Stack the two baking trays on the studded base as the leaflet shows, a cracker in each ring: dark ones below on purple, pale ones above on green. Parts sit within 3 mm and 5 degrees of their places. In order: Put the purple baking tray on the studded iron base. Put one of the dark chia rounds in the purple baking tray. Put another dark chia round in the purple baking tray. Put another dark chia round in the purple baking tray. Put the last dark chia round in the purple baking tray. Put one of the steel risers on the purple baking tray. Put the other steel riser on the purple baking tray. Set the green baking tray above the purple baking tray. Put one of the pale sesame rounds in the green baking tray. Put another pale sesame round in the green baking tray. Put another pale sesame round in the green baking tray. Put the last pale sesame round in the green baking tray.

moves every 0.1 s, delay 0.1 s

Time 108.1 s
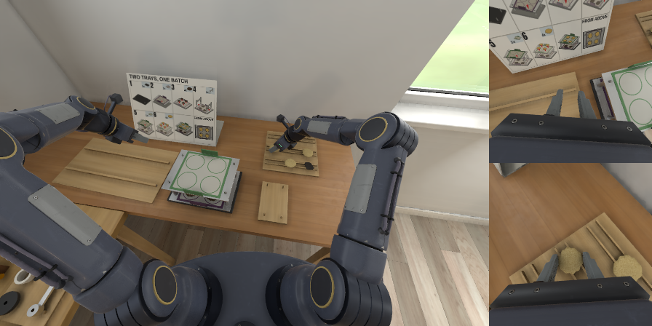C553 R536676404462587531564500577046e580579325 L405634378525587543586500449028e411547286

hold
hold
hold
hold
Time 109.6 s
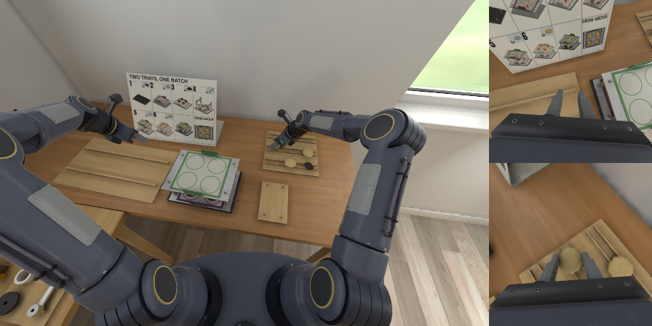C553 R535664403461587532564500577045e579571321 L405634378525587543586500449028e411547286

R480452486
R473457482
R467464477
R462471474
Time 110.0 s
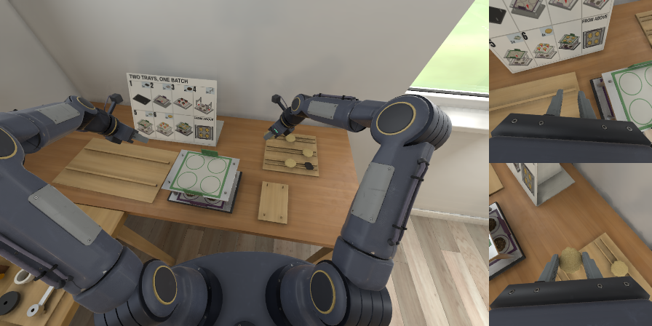C553 R523645395462587532564500577045e574558313 L405634378525587543586500449028e411547286

R458477472
R456482470
R456488469
R454492469500499500500
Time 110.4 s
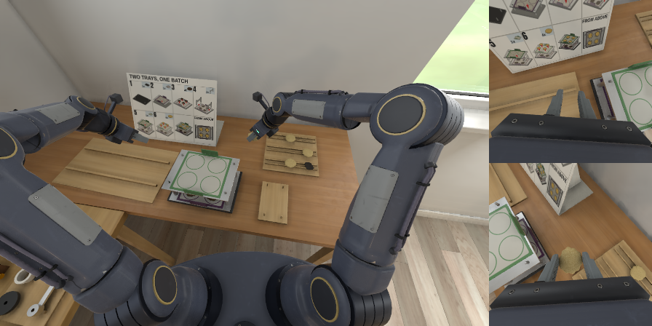C553 R504637383462587532564500577045e564549306 L405634378525587543586500449028e411547286

R455496469
R453498468
R456499469
R455500468
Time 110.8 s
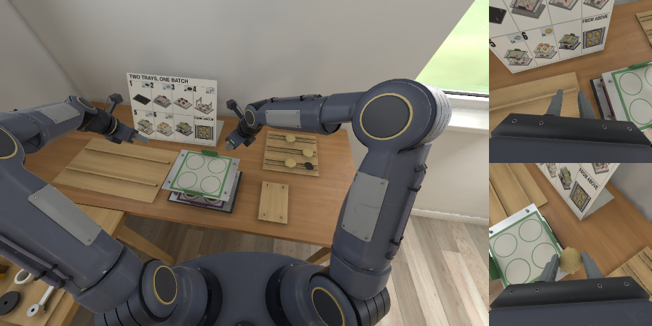C553 R484636370462587531564500577045e552544302 L405634378525587543586500449028e411547286

R454502468
R454504468
R456505469
R455508469
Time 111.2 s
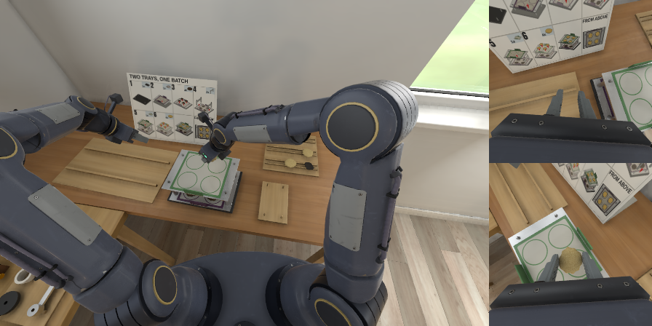C553 R464638357462587531564500577045e537543297 L405634378526587543586500449028e411547286

R457513471
R462518473
R475520481
R488521490
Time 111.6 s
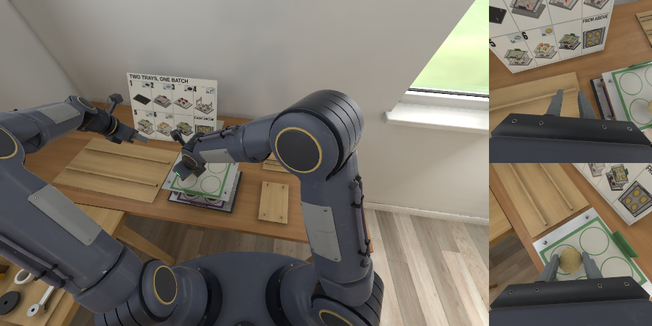C553 R448646346462587531564500577045e521545293 L405634378526587543586500449028e412547287

R496513496
hold
hold
hold
hold
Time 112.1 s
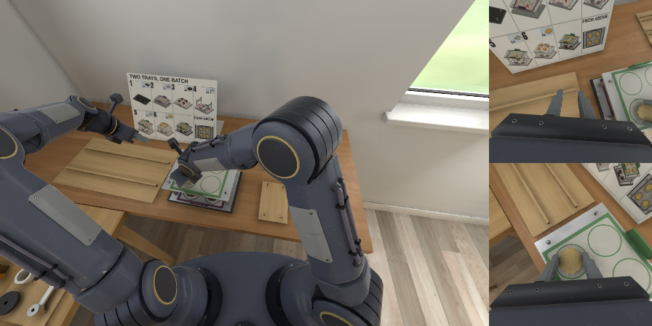C553 R446649345461587531564500577045e518547294 L405634378526587543586500449028e412547287

R502502499
R502505499
R502505499
R501503499
hold
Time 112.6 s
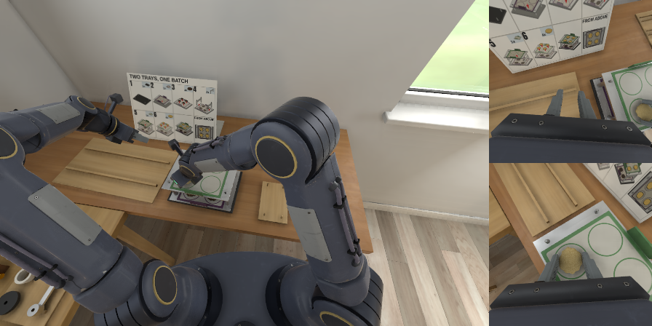C553 R447651345461587531564500577045e517548294 L405634378526587543586500449028e412547287

hold
hold
R501499499500500500519
hold
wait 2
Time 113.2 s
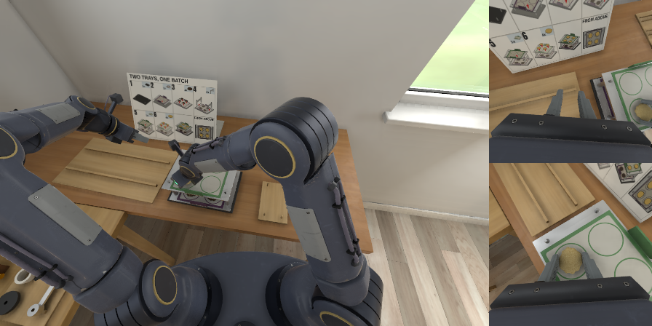C553 R446652345462587531564500577057e517548294 L405634378526587543586500449028e412547287

hold
hold
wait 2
R511490497500501500500
R523480497500502500500
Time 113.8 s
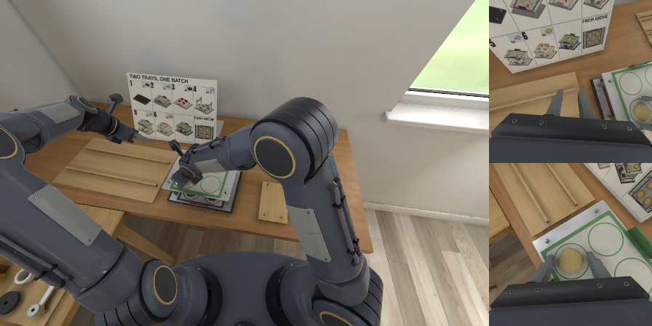C553 R448650345462587531564500577064e519546293 L405634378526587543586500449028e412547286

R536479503500505500500
R546484510500509500500
R550490514500512500500
R550493515500514500500
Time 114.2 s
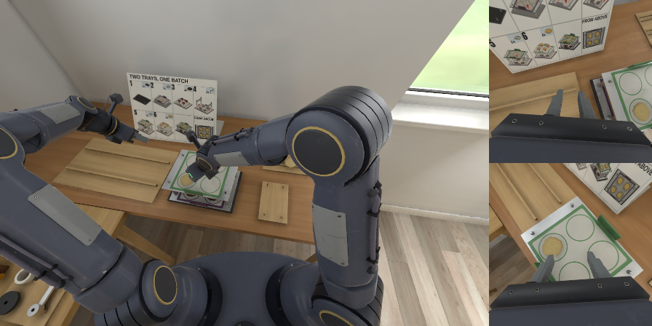C553 R466643349466587536573500568064e530540289 L405634378526587543586500449028e411547287

R550495517499515499500
R551496518499514499500
R552497519500514500500
R551498518500515500500
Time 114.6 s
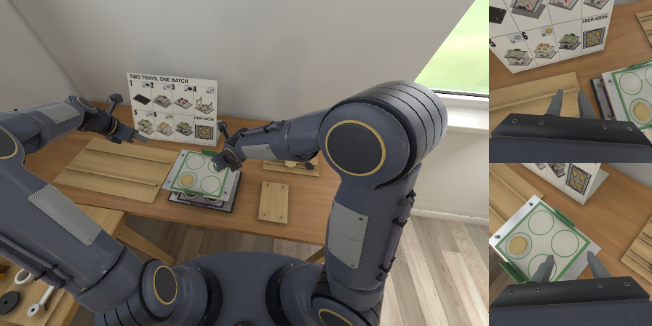C553 R488642357474587542586501551064e539537287 L405634378526587543586500449028e411547287

R552499519500515499500
R550499519500514499500
R552500519499515500500
R550502518499514500500
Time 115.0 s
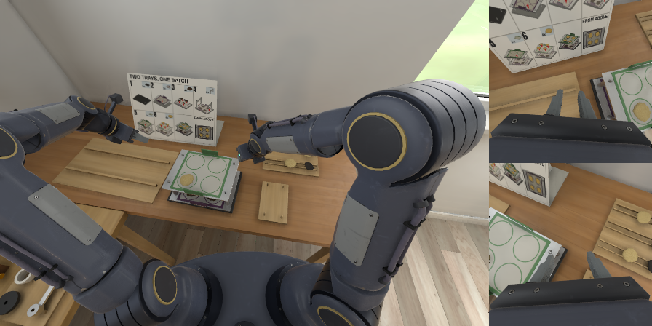C553 R510642365484588545595501531064e545536287 L405634378526587543586500449028e411547287

R551505519500514499500
R550507518500514499500
R550510518500515500500
R548514518500515500500
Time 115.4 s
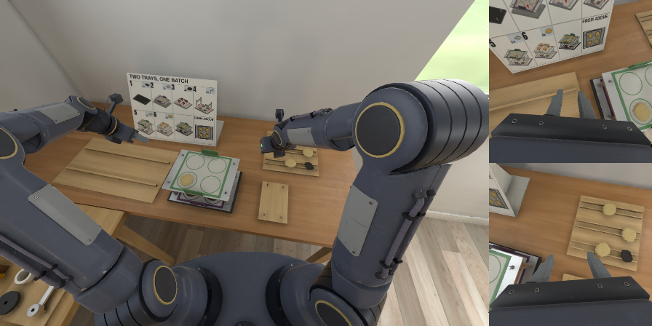C553 R532645374495588547600501510064e548538291 L405634378526587543586500449028e411547287

R547520517500515499500
R543526515500514499500
R534533511500512500500
R526538508500510500500
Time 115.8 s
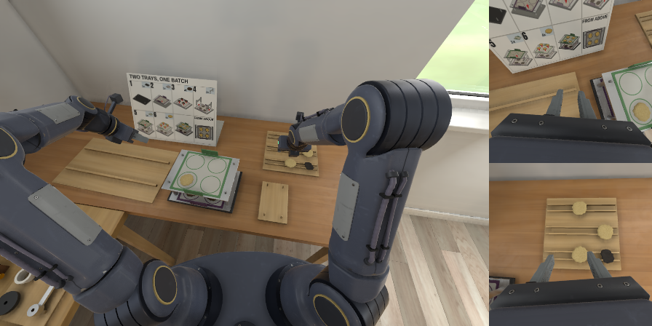C553 R550657380505588546599500489064e548545302 L405634378525587543586500449028e411547286

R514534504500506500500
R506526501
R502513499
R500503499
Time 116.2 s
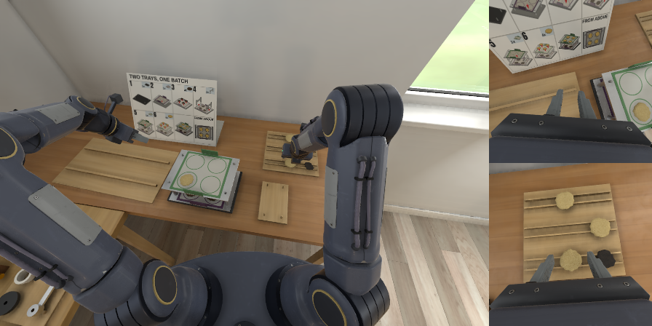C553 R554668382508589546599500483064e546551310 L405634378525587543586500449028e411547286

hold
hold
hold
R500509500
R500518500
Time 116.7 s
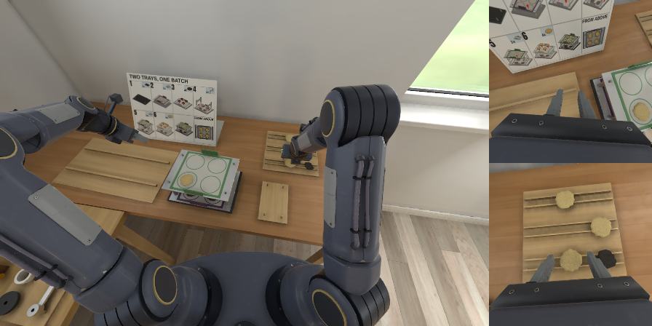C553 R553670382508589546599500483064e545552312 L405634378526587543586500449028e411547287

R500519500
R500515499
R500508499
hold
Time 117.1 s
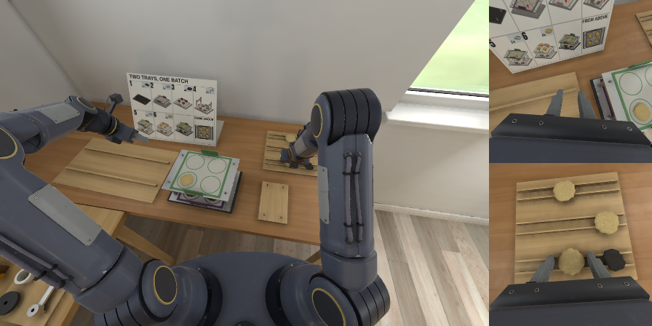C553 R553676382508588546599500483064e544556315 L405634378526587543586500449028e411547286

hold
hold
R501501499500500500497
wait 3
R501501499500500500497
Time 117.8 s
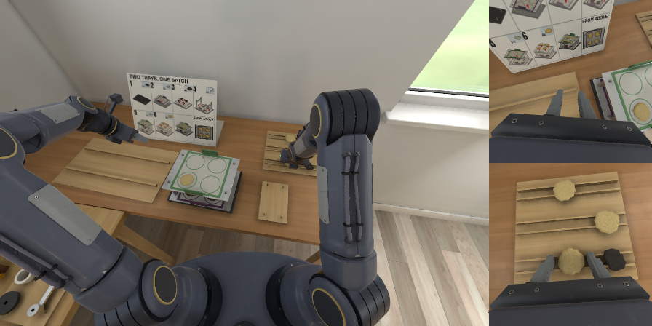C553 R553676382508588546599500483061e544556316 L405634378526587543586500449028e411547287

hold
R501501500500500500497
hold
R501501500500500500497
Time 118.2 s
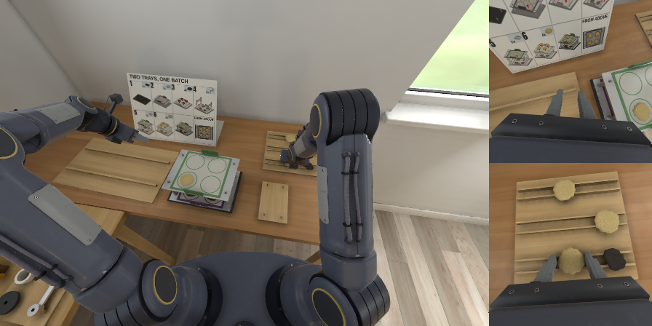C553 R553676382508588546599500483055e544557316 L405634378526587543586500449028e411547287

hold
R501501500500500500497
hold
hold
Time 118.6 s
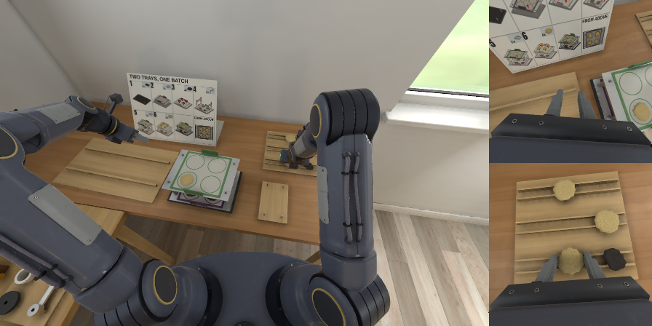C553 R553676382508588546599500483050e544557316 L405634378526587543586500449028e411547287

hold
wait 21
R501486500
R499470499
R494457498500499500497
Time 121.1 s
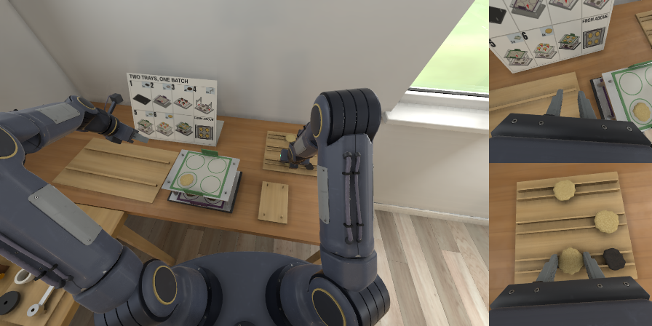C553 R553672382508588546599500483049e544553312 L405634378526587543586500449028e411547286

R487450497500498500496
R479451496500498500509
R471456495500498500500
R464464494500498500497
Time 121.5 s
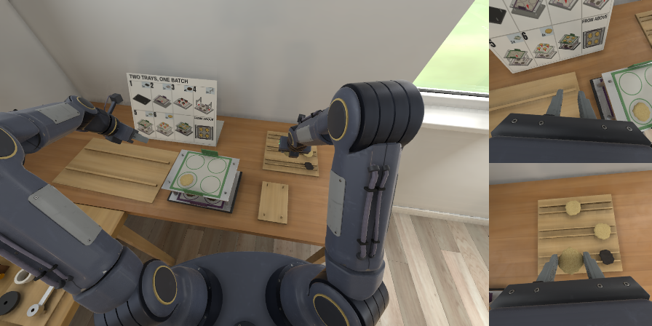C553 R546652381506588546599500486048e543542298 L405634378526587543586500449028e411547286

R458469493500498500496
R453477491500498500500
R451483491500498500500
R449488491500497500500
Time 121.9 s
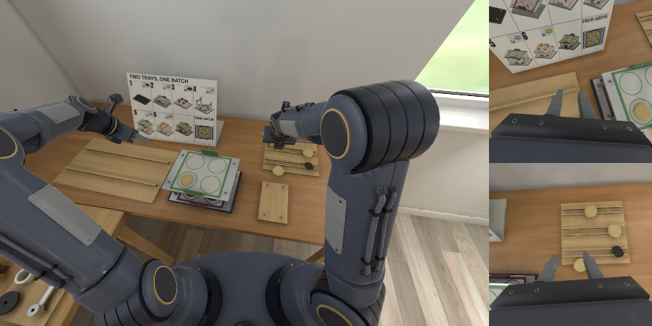C553 R527640378505588546599500489044e534539290 L405634378525587543586500449028e411547287

R449492491500497500497
R470496494
R490498498500500500497
R502499500500500501500
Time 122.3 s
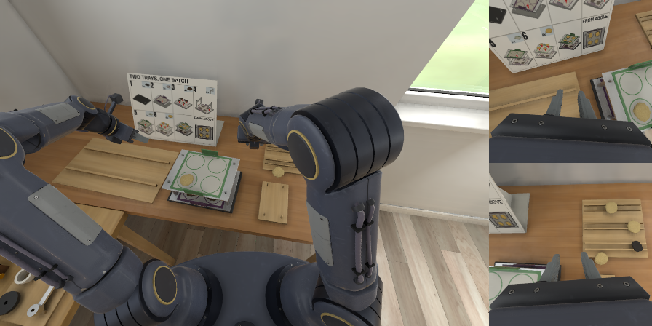C553 R510637376504588547600499492038e527540287 L405634378526587543586500449028e412547287

R502500499500500501497
hold
R501499499500500500497
hold
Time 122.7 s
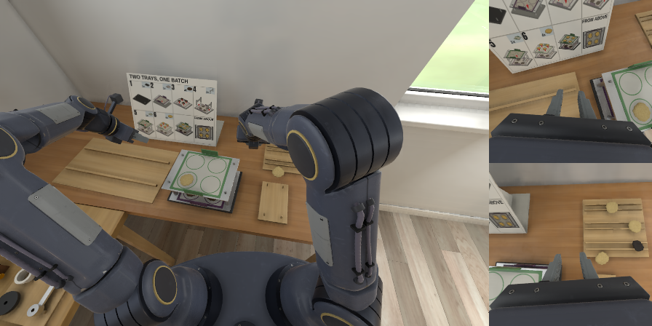C553 R510637376504588546600500492032e527540287 L405634378526587543586500449028e411547287

R501499499500500500497
hold
R501500499500500500497
hold
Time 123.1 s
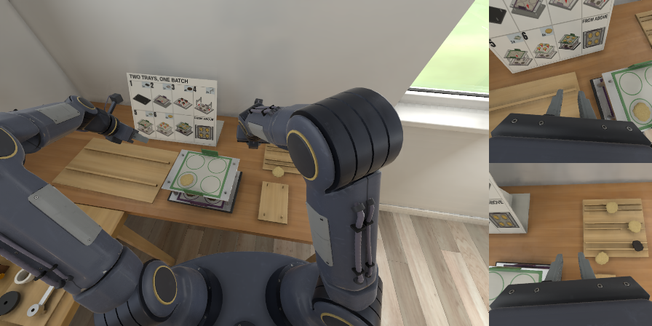C553 R510637376504589546600500492026e527540287 L405634378526587543586500449028e411547287

R501499499500500500497
hold
R501499499501500500497
hold
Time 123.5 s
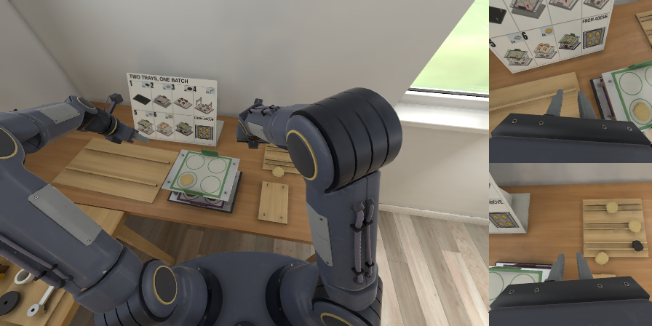C553 R510637376504589546600500492020e527540287 L405634378526587543586500449028e411547287

R501500499500500500497
hold
R501499499500500501497
hold
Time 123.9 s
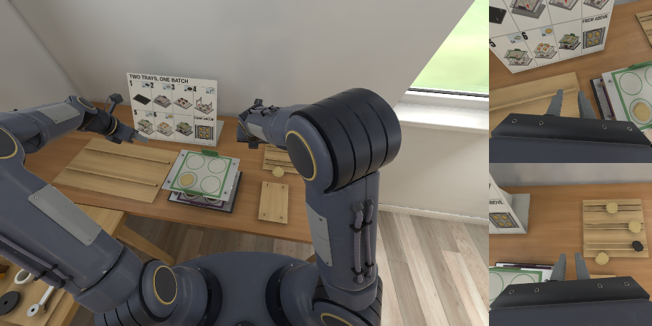C553 R510637376504588547600500492014e527540287 L405634378526587543586500449028e411547286

R502499498500500500497
hold
R501499499500500500497
hold
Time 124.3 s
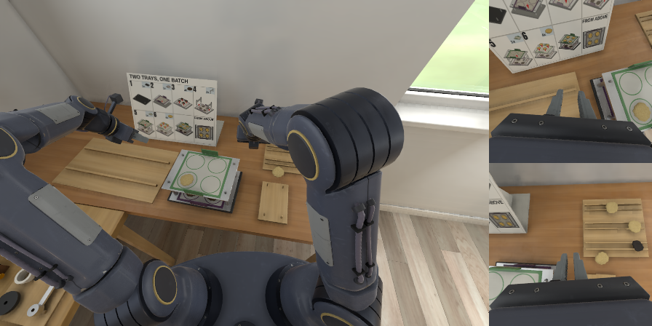C553 R510637376504588546600500492006e527540287 L405634378526587543586500449028e411547287

R501500499500500500497
R501500499
R501499499500500500540
R510497498500500500540
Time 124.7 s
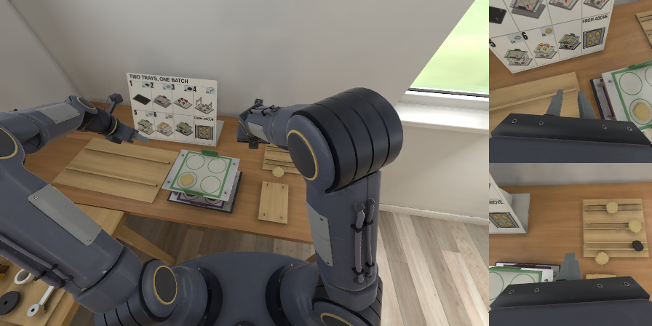C553 R510637376504589546600500492000e527540287 L405634378526587543586500449028e411547287

R522495496500501500540
R535498494500502500540
R544504493500502500540
R544515493500502500540
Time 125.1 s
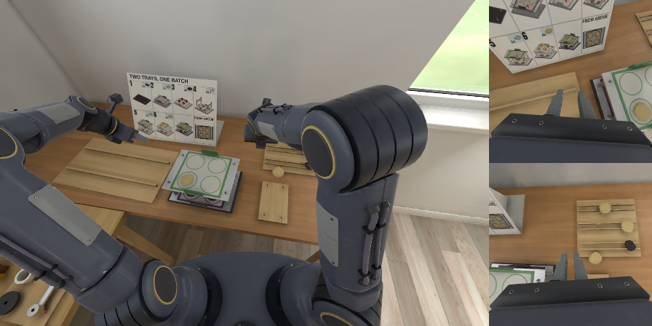C553 R518636374505589546600500490019e532538286 L405634378526587543586500449028e411547287

R540526494500502500530
R530536495500503500500
R521543496500503500500
R513545497500502500500
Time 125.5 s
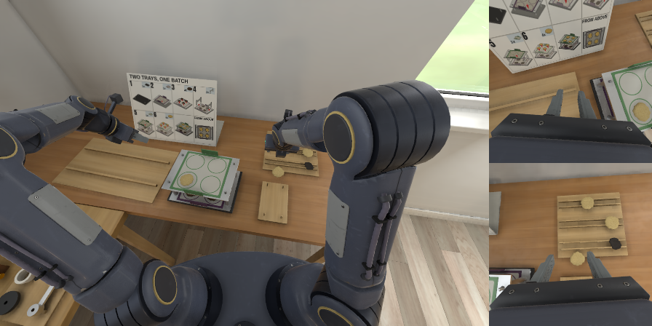C553 R536650372507589546599500486064e536541294 L405634378526587543586500449028e411547287

R509545497500502500500
R504537498500502500500
R502528498
R501516499
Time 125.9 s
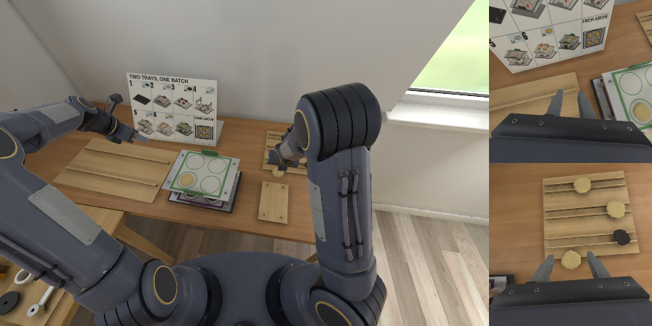C553 R539668371508589545599499483064e530549305 L405634378525587543586500449028e411547286

hold
hold
R500499499
hold
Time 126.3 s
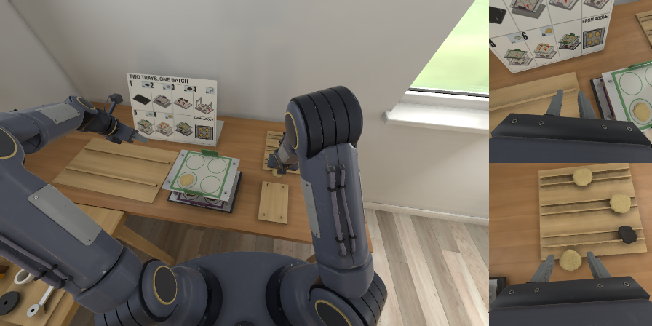C553 R539671371508589545599500484064e530550306 L405634378526587543586500449028e411547286

hold
hold
R500509497
R499519495
R499520495
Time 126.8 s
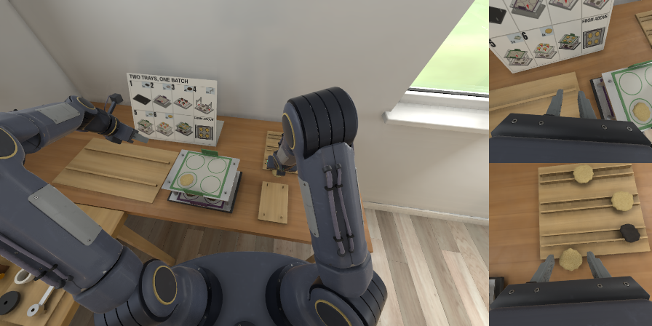C553 R539675371508589545599499484064e528553308 L405634378526587543586500449028e411547287

R500516497
R501509498
hold
hold
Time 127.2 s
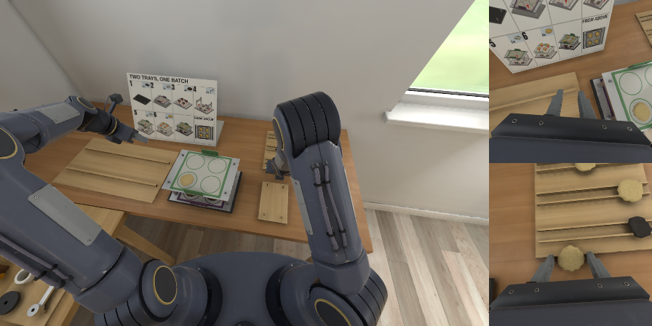C553 R538679370508588546599500484064e526556310 L405634378526587543586500449028e411547287

R501503498
R501504498
R501505498
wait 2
R502505498498500500497
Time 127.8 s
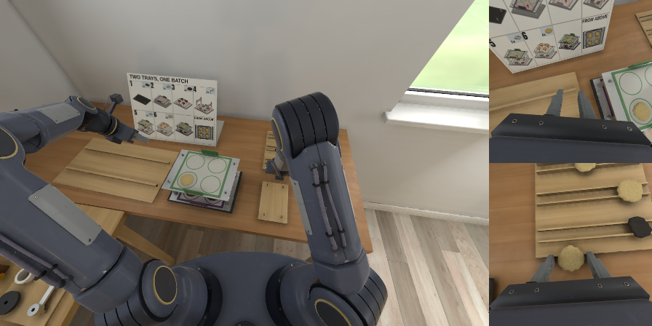C553 R538679371508588547599500484064e526556311 L405634379526587543586500449028e411547287

hold
hold
hold
R502504500499500500497
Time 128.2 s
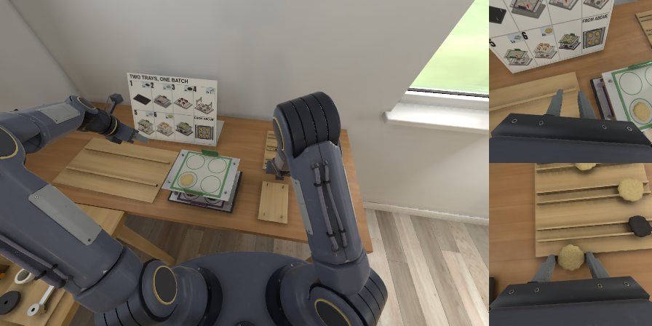C553 R538679370508589546599500484060e526556311 L405634379526587543586500449028e411547287

hold
R502504500500500500497
hold
R502504500499501500497
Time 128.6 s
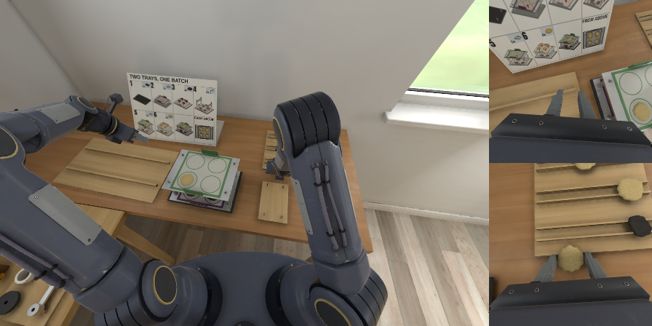C553 R538679370508588546599500484054e526556311 L405634379526587543586500449028e411547287

hold
hold
hold
hold
hold
R502504500500500500500
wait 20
R502501499
R501499499
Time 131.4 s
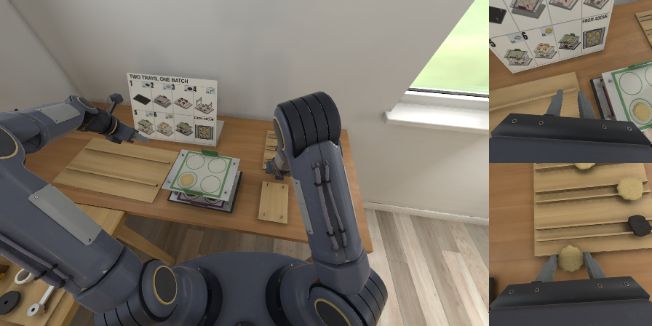C553 R538679370508589545599500483052e527556311 L405634379526587543586500449028e411547287

hold
R501499499500500500497
R501499499500500500496
R501499499500500500509
hold
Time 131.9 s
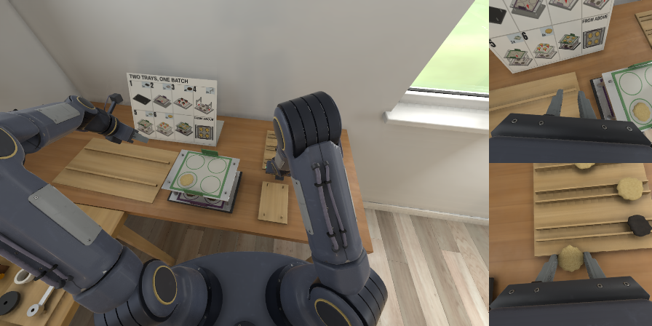C553 R538679370508589545599500483051e526556310 L405634378526587543586500449028e411547286

R501499499500500500497
R501499499500500500496
R501500499500500500509
hold
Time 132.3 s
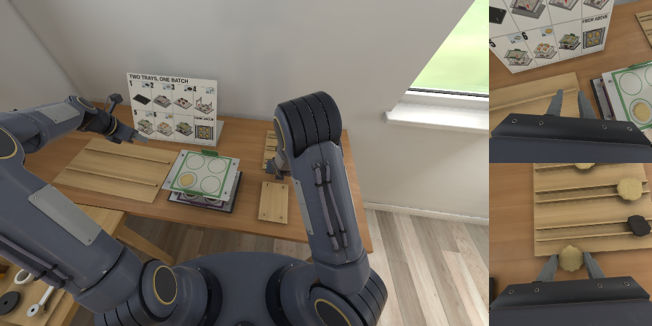C553 R538679370508589545599500483050e526556310 L405634378526587543586500449028e411547286

R501500499501500500497
hold
hold
hold
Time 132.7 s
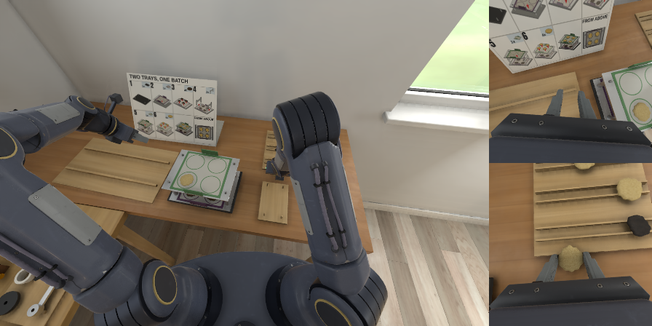C553 R538679370508589545599500483050e526556310 L405634378526587543586500449028e411547286

R501499499500500501509
R501499500500500501497
R501500500500500500500
R500500499
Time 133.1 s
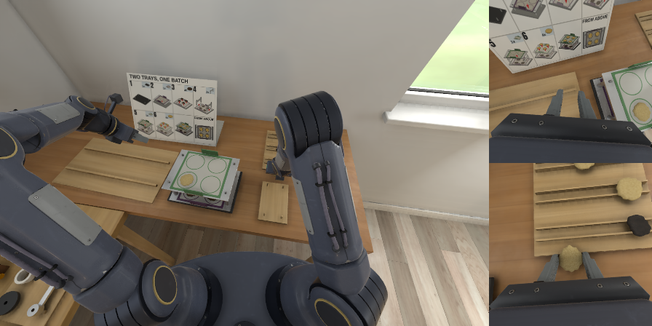C553 R538679370507589545599500483046e527556310 L405634378526587543586500449028e411547286

hold
hold
hold
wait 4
R501485499
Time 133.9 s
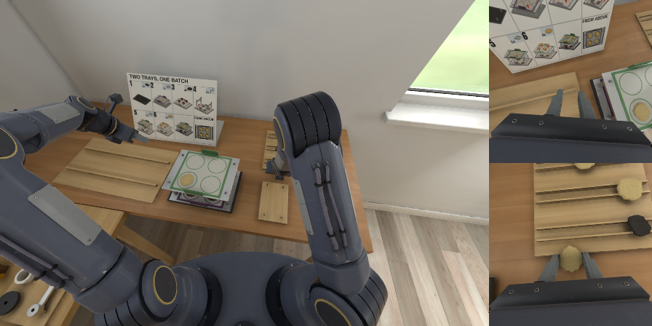C553 R538679370508589545599500483046e526556310 L405634378526587543586500449028e411547286

R499469499
R495457499500499500500
R490453499500498500500
R483451499500498500500
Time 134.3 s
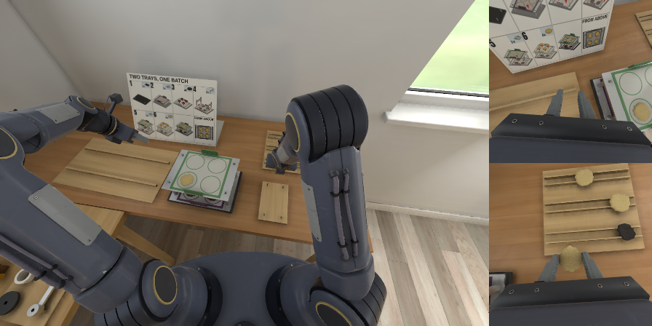C553 R536662370507589545599500485046e531545299 L405634378526587543586500449028e411547286

R475454498500498500500
R468461498500497500500
R461466498500497500500
R457475497500498500500
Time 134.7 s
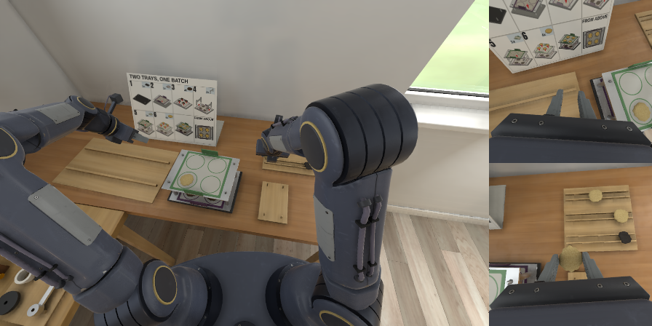C553 R522645369505589546599500489046e529539286 L405634378526587543586500449028e411547287

R453481497500497500500
R449486497500497500500
R449491497500498500500
R448495496500497500500
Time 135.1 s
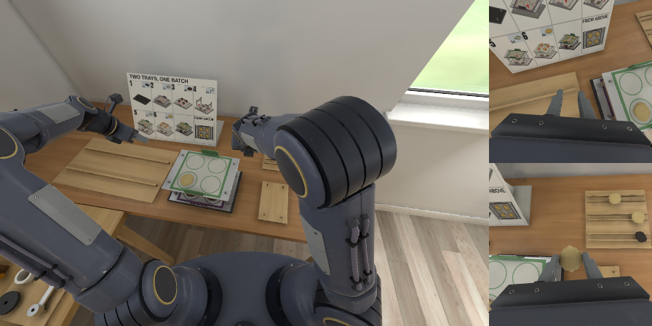C553 R503639368504589546600500492046e523539282 L405634378525587543586500449028e411547287

R448497496500497500500
R448499496500497501500
R448501497501497501500
R449504497501497500500
